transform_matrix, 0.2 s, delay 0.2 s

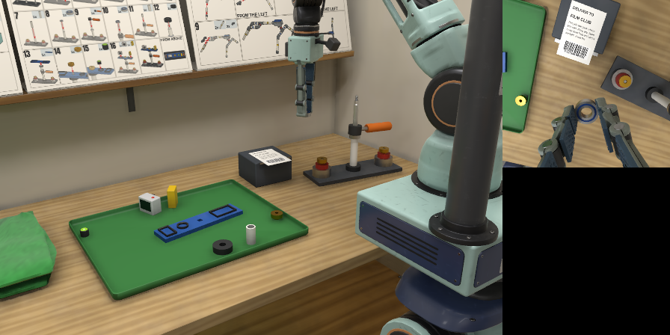R 557 -83 237, 0 1 -100, 50 -86 0, 29. Base. Camera -451 705 568, 79 -49 -36, -53 -85 -2
matrix: 0.864 0.503 0.003 0.557 0.503 -0.864 0.006 -0.083 0.006 -0.004 -1.000 0.237; gripper: 0.029
base: 0.000 0.000 0.000

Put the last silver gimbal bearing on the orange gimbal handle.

matrix: 0.871 0.492 0.007 0.567 0.492 -0.871 -0.004 -0.182 0.004 0.007 -1.000 0.268; gripper: 0.019
